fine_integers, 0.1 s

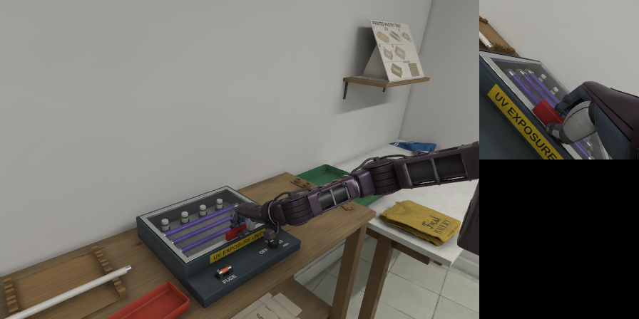R 571 175 87, 39 8 -92, 90 20 40, 9, tips 14 27 104, 18 50 107, 4 47 106, -11 44 103, -22 48 91. Base. Camera 40 663 591, 69 -62 -38, -66 -75 4
57133,17543,8695,17816,22219,4525,894,1446,2676,10398,1776,4968,10653,381,4693,10601,-1067,4445,10320,-2247,4841,9079,0,0,0

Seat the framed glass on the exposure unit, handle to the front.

57037,17612,8771,17808,22196,4529,2038,1342,1723,10395,1774,5812,10498,297,5740,10494,-1069,5544,10315,-2297,5752,9129,-2,-4,1
